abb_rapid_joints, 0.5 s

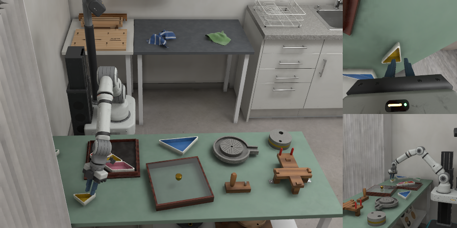R joints 92 38 83 -25 41 57, -31 -681 69, -29 -31 -90, 73 -68 0, 22. Torso joints 344. Base. Camera 211 -1860 1419, 8 79 -61, 100 -7 3
MoveAbsJ [92.4,38.4,83.5,-24.8,41.2,57.0], vmax, fine, tool0;
g_MoveTo 22.2;
Set_torso [344.2];
Set_base [0.0,0.0,0.0];

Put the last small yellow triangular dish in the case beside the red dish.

MoveAbsJ [92.8,40.3,82.6,-25.5,40.2,58.0], vmax, fine, tool0;
